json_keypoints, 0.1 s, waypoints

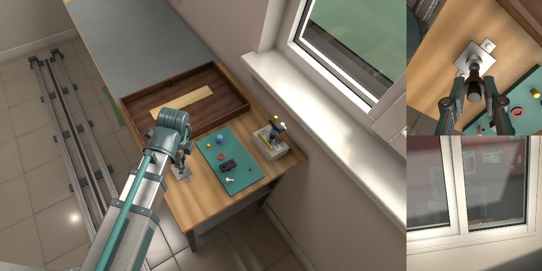R 312 489 871, 0 0 -100, 50 87 0, 24. Base. Camera 316 92 1659, 10 52 -85, 98 -20 -1
{"arm": {"points": [312.2, 489.1, 991.1, 301.1, 469.3, 871.1, 323.3, 507.8, 871.0]}, "base": [0.0, 0.0, 0.000]}

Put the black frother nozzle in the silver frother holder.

{"arm": {"points": [310.0, 489.2, 984.7, 304.5, 480.0, 864.8, 314.6, 497.6, 864.7]}, "base": [-0.1, 0.1, 0.000]}
